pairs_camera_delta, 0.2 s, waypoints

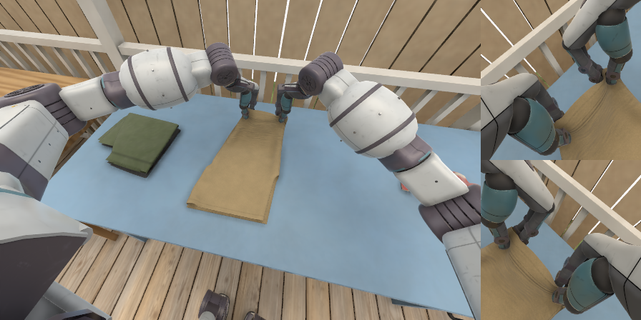R 161 -173 714, -5 63 77, -13 -77 62, 0, tips 22 47 153, 30 65 155, 7 63 154. L 29 -191 730, 1 64 77, -54 65 -53, 0, tips 24 -44 154, 29 -66 155, 4 -58 154. Base. Head 22 55. Camera 1419, 0 -57 -82

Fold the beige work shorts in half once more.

R: position x=-3 y=+1 z=-38 rotation rx=+0.7 ry=+0.0 rz=+0.0 thumb thumb_x=+4 thumb_y=+36 thumb_z=-16 index index_x=-1 index_y=-25 index_z=-12 middle middle_x=+0 middle_y=-11 middle_z=-6 | L: position x=-6 y=+2 z=-37 rotation rx=+0.5 ry=+0.4 rz=-0.3 thumb thumb_x=+2 thumb_y=-38 thumb_z=-17 index index_x=-1 index_y=+27 index_z=-12 middle middle_x=+2 middle_y=+10 middle_z=-5 | base forward=+0 left=+0 turn_left=+0.0 | head pan=-0.1 tilt=+0.0
